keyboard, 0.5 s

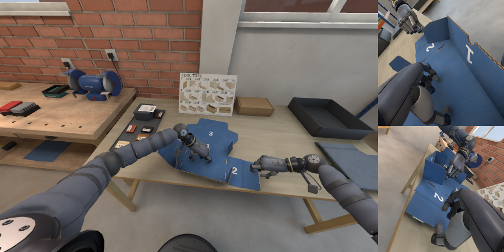R 332 593 294, -29 95 9, -91 -30 30, 17, tips 17 25 107, 17 69 107, 6 44 74, -10 40 66, -21 39 60. L 60 608 374, 0 100 1, -97 0 24, 39, tips 15 -10 115, 15 -85 116, 6 -43 74, -10 -40 66, -21 -39 60. Base. Head 11 43. Camera 617, 0 68 73, 100 0 0

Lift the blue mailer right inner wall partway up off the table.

R> d2 f20 k1 l4 L> x2 index 1 0 1
